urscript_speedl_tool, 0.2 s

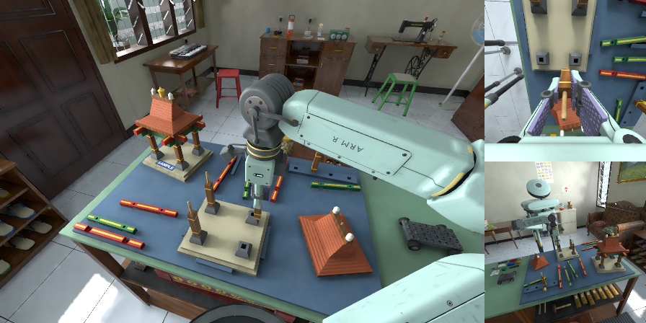R 41 384 305, 1 100 2, 25 -2 97, 17. Base. Camera 567, 0 66 75, 100 0 0

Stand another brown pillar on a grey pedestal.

speedl(in_tool([0.057, -0.189, -0.005, 0.00, 0.00, 0.00]), a=5)
rq_move(255)
set_base([0.000, 0.000, 0.00])
